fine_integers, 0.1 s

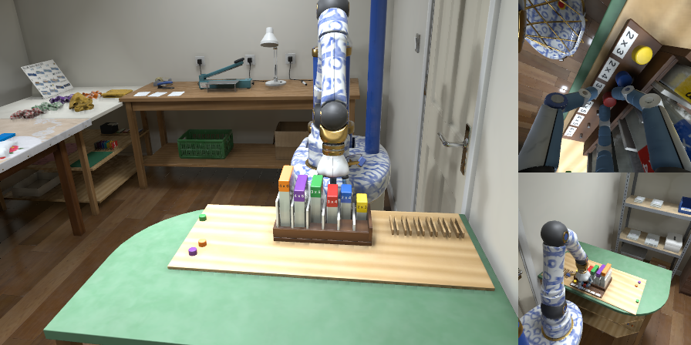R 369 22 39, 11 0 -99, 99 0 11, 24, tips 0 -21 147, 17 11 147, -17 10 147. Base. Camera 1473 51 596, -91 -19 -38, -18 98 -5
36855,2220,3873,21646,21662,1118,2422,0,-2058,14667,1724,1051,14671,-1695,979,14656,0,0,0

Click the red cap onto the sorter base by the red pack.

36867,2218,3871,21643,21662,1120,2934,0,-2285,14664,1803,1211,14584,-1806,1243,14572,-5,-6,-1
